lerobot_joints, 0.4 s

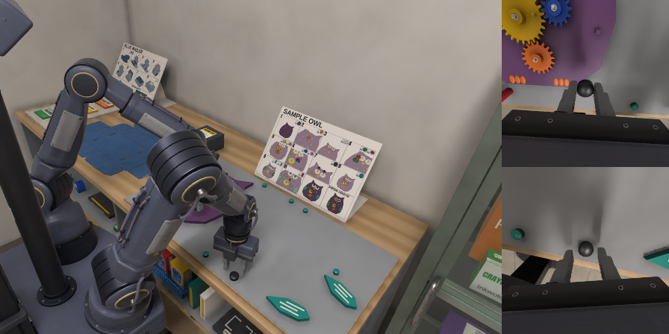R joints 16 13 8 127 -33 42 -3, 333 -273 47, 0 0 -100, 35 -94 0, 38. L joints -48 41 -17 98 -7 54 40, 404 -28 87, 0 0 -100, 1 -100 0, 26. Torso joints 508. Base. Camera -141 -694 799, 65 53 -55, 67 -74 7
{"right_j1.pos": 15.8, "right_j2.pos": 12.5, "right_j3.pos": 7.9, "right_j4.pos": 127.2, "right_j5.pos": -33.0, "right_j6.pos": 42.4, "right_j7.pos": -3.3, "right_grip.pos": 34, "left_j1.pos": -48.3, "left_j2.pos": 41.0, "left_j3.pos": -16.5, "left_j4.pos": 98.0, "left_j5.pos": -6.7, "left_j6.pos": 53.7, "left_j7.pos": 39.5, "left_grip.pos": 24, "t1.pos": 507.7, "forward.pos": 0.0, "left.pos": 0.0, "turn_left.pos": 0.0}

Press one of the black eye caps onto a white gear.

{"right_j1.pos": 15.9, "right_j2.pos": 12.4, "right_j3.pos": 7.9, "right_j4.pos": 127.2, "right_j5.pos": -33.0, "right_j6.pos": 42.3, "right_j7.pos": -3.3, "right_grip.pos": 34, "left_j1.pos": -36.6, "left_j2.pos": 44.8, "left_j3.pos": -17.1, "left_j4.pos": 86.3, "left_j5.pos": -7.4, "left_j6.pos": 58.3, "left_j7.pos": 28.1, "left_grip.pos": 0, "t1.pos": 507.7, "forward.pos": 0.0, "left.pos": -0.1, "turn_left.pos": 0.0}
